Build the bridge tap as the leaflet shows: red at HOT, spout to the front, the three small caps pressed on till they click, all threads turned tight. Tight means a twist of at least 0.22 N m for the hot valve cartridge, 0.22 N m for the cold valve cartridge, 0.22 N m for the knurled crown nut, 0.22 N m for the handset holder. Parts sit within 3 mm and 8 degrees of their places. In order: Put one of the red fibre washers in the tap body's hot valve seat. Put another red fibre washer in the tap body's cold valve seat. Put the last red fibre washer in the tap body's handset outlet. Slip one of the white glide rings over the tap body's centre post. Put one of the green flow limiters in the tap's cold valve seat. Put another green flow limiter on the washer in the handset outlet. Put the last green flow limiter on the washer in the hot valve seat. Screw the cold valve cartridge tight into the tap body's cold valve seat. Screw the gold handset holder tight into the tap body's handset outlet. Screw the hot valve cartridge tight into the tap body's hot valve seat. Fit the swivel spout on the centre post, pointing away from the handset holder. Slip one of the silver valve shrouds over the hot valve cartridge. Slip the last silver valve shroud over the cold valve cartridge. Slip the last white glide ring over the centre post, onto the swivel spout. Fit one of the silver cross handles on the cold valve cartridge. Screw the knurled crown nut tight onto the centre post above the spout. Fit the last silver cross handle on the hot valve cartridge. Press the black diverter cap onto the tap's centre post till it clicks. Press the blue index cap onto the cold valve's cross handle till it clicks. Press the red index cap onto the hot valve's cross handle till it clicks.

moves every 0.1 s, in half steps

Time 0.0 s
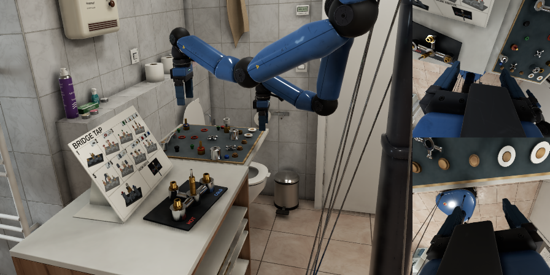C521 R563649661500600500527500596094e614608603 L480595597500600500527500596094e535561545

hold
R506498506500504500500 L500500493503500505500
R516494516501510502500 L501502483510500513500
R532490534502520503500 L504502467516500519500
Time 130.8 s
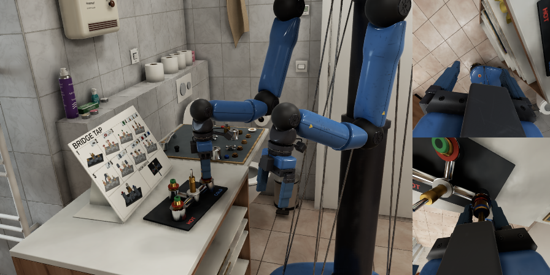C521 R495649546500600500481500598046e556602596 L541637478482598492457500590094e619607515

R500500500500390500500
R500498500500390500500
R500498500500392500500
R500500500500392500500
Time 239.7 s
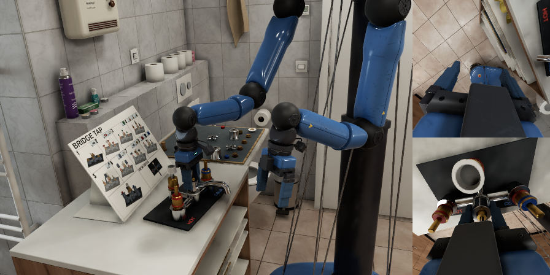C521 R484649525502600499548500588040e541590580 L541637478482598492457500590094e619607515

R500514500
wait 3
R500498502500500500513
hold
hold
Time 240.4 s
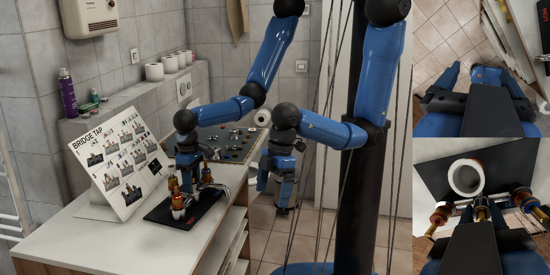C521 R484650525502600499548500588040e541590580 L541637478482598492457500590094e619607515

hold
hold
hold
hold
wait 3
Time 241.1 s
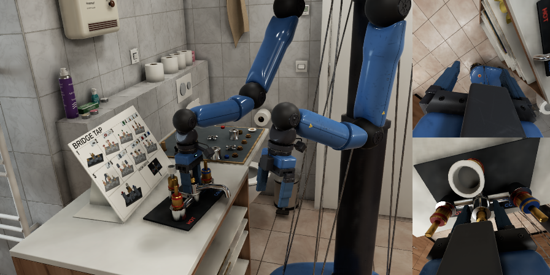C521 R484650525503600499548500588053e541590580 L541637478482598492457500590094e619607515

R502500500
hold
R502500500
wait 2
R500484500
R500466500
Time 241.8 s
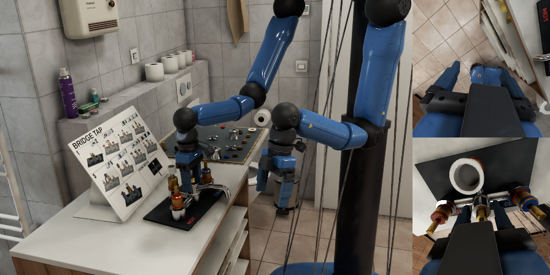C521 R484648525502600499548500588053e541590580 L541637478482598492457500590094e619607515

R500442500
R500426502
R501426508498502502500
R500438520496504504500
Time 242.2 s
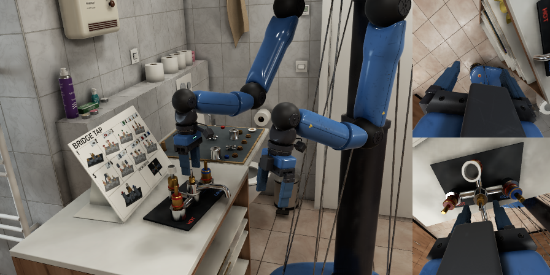C521 R484633526501600497549502587053e541590580 L541637478482598492457500590094e619607515

R496460551495506508500
R493480579493510513509
R493496599493514515500
R493506605495514512500
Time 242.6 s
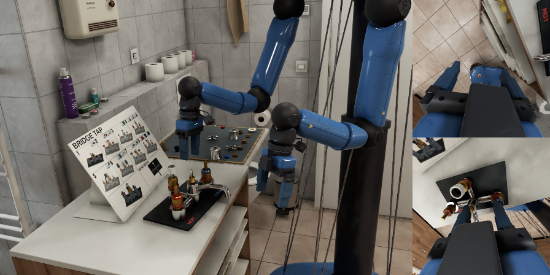C521 R482629544491599492556511582053e547597591 L541637478482598492457500590094e619607515

R493510607501514508500
R493510607503516506500
R493512605504516504500 L500500498
R495512605506514503500
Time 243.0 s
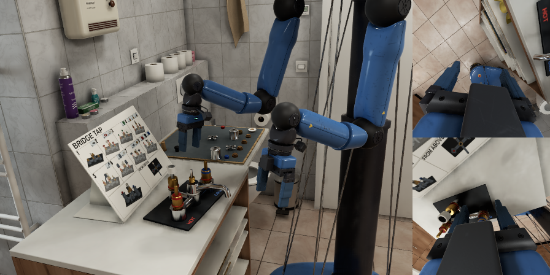C521 R481631567486599495564513576062e555603603 L541637478482598492457500590094e619607515

R497510607504514504500
R497510609504516504500
R499510608506516501500
R503510606506514501500
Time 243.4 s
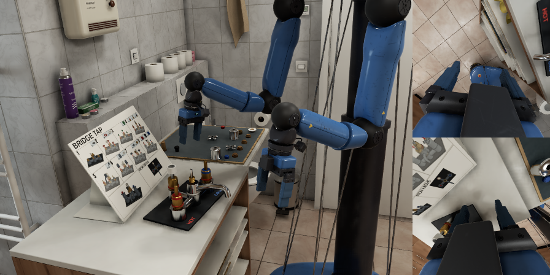C521 R481634591484599500572512568062e561605610 L541637478482598492457500590094e619607515

R505512606506514501500
R509512606506516499500
R515510605506516495500
R519510605507516493500
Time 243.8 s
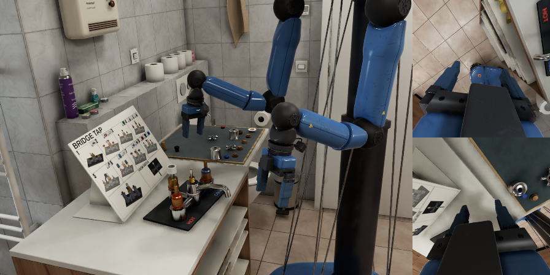C521 R483636615486599505580508560062e566606615 L541637478482598492457500590094e619607515

R521510605506516495500
R527510604506516497500
R533510602505514494500
R539510599503514490500
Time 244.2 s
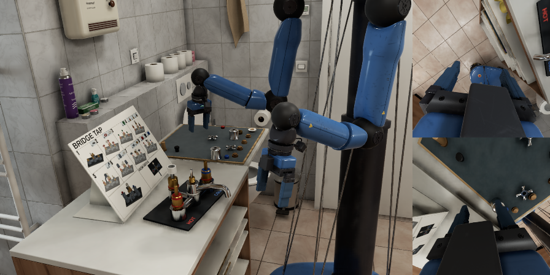C521 R490638637491599509586503551062e569607618 L541637478482598492457500590094e619607515

R545512596501516492500
R548512594504516496500
R554510592504514498500
R560510587504514500500
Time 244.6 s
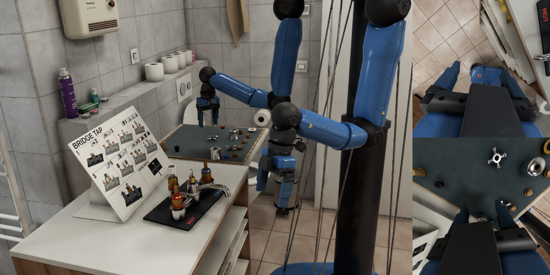C521 R501641658495599511591500540062e573607620 L540637478482598492457500590094e619607515

R565510583506514501500
R573508578506514501500
R579508571504512500500
R580510565504512500500
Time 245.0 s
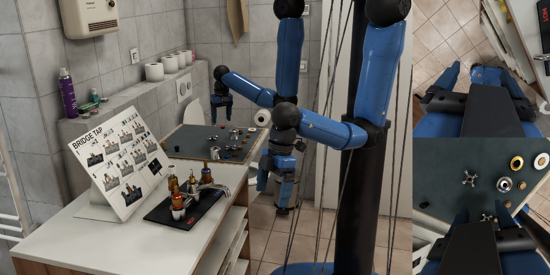C521 R517643674495599514595500531062e579608618 L541637478482598492457500590094e619607515

R579516559504512500500
R571522552504510500500
R547526538504506500500
R522526522502504500500
